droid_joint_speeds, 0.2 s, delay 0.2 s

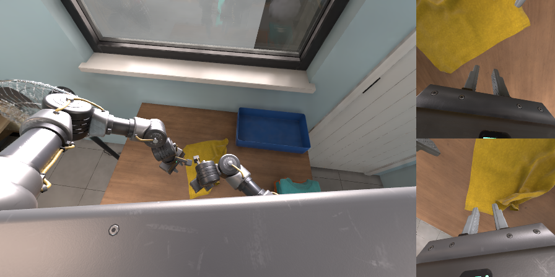R joints 5 -1 -39 91 -66 -84 70, 303 16 74, 7 13 -99, 58 -81 -7, 30. L joints 65 18 -119 94 -48 -25 35, 388 126 81, 0 -10 -100, -81 58 -6, 29. Torso joints 938. Base. Camera 116 -4 855, 48 -3 -88, -6 -100 0

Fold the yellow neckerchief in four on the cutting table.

[-0.01, -0.03, -0.15, -0.07, 0.30, -0.06, 0.25, 0.73, 0.09, -0.25, -0.12, -0.46, 0.01, 0.34, -0.72, 0.74, 0.001, 0.000, 0.000, 0.00]
